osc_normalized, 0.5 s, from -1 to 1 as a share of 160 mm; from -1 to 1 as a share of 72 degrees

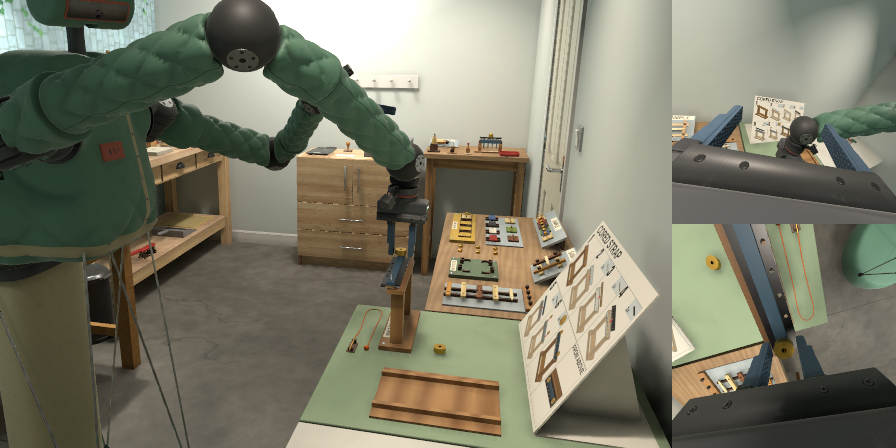R 812 75 169, 0 0 -100, -100 7 0, 34. L 719 244 477, 87 -49 -7, -47 -87 16, 110. Base. Camera 961 -1217 597, -22 94 -27, 97 23 1

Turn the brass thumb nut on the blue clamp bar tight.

[0.000, 0.000, -0.009, -0.002, 0.002, 0.843, 0.38, 0.002, -0.004, -0.001, 0.000, 0.000, 0.000, -1.00, 0.000, 0.000, 0.000]
